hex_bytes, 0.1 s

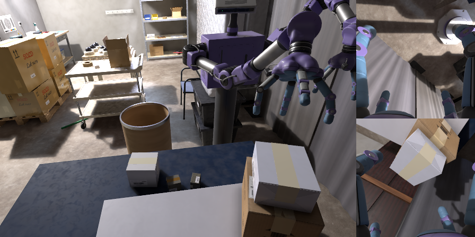R 324 330 539, -19 82 -54, 94 0 -34, 172, tips 0 -96 179, 146 0 158, 0 96 179, -145 0 158. L 782 458 982, 0 100 0, -99 0 -15, 195, tips 0 110 179, 110 0 179, 0 -110 179, -110 0 179. Camera 1657, -2 52 85, 100 5 0

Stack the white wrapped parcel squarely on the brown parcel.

done
